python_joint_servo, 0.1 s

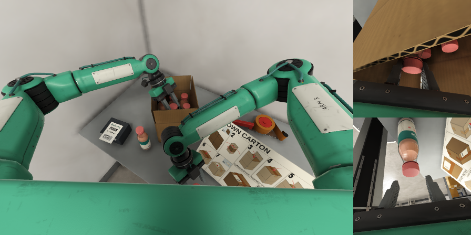R joints 81 11 -114 123 102 -85 68, 230 -64 220, -43 -39 -81, 68 -74 -1, 55. L joints 72 30 -85 89 109 -74 104, 544 28 263, -36 -47 -80, 78 -63 2, 37. Torso joints 773. Base. Head 2 55. Camera 128 3 792, 56 2 -83, 3 -100 0
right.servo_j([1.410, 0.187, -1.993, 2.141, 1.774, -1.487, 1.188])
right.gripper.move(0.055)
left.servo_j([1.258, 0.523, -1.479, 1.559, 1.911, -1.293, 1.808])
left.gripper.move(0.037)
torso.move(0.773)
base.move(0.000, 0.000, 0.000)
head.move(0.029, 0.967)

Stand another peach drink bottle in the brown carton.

left.servo_j([1.195, 0.510, -1.504, 1.521, 1.870, -1.248, 1.763])
left.gripper.move(0.027)
head.move(0.031, 0.966)
